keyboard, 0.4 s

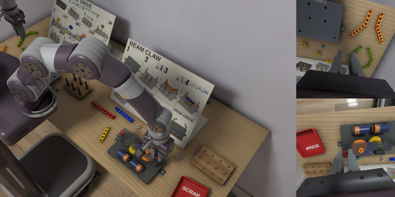R 39 919 482, 0 100 0, -83 0 56, 17. L -615 872 1109, 0 100 0, -78 0 63, 23. Base. Camera 1029, 0 78 63, 100 0 0

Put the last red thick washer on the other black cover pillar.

R> f2 w2 x17
